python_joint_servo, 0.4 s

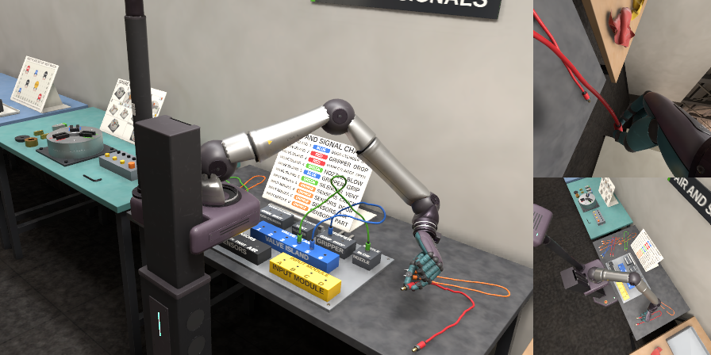R joints 38 71 -21 64 139 -70 -118, 272 -510 942, -75 20 -63, -26 -97 0, 1, tips 15 36 124, 16 59 126, 7 45 63, -10 43 56, -22 42 51. Torso joints 782. Base. Camera -824 -984 1726, 68 61 -40, 68 -74 2
arm.servo_j([0.658, 1.236, -0.360, 1.117, 2.420, -1.218, -2.055])
arm.gripper.move(0.001)
arm.move_thumb(0.015, 0.036, 0.124)
arm.move_index(0.016, 0.059, 0.126)
arm.move_middle(0.007, 0.045, 0.063)
arm.move_ring(-0.010, 0.043, 0.056)
arm.move_little(-0.022, 0.042, 0.051)
torso.move(0.782)
base.move(0.000, 0.000, 0.000)

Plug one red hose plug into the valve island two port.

arm.servo_j([0.538, 0.987, -0.364, 1.318, 2.470, -1.372, -2.033])
arm.gripper.move(0.000)
arm.move_thumb(0.019, 0.063, 0.112)
arm.move_index(0.021, 0.032, 0.113)
arm.move_little(-0.021, 0.041, 0.051)
